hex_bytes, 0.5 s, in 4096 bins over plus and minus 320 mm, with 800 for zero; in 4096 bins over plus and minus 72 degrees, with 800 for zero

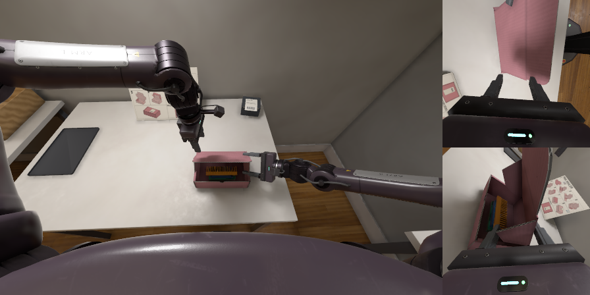R 106 558 314, -82 42 39, 0 -68 73, 70. L -80 426 329, 8 100 4, -13 5 -99, 57. Base. Head 0 54. Camera 690, 0 81 58, 100 0 0

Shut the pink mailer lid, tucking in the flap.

7FE8007FE8008008007FCA918288997C584A74D7B0800800800800800
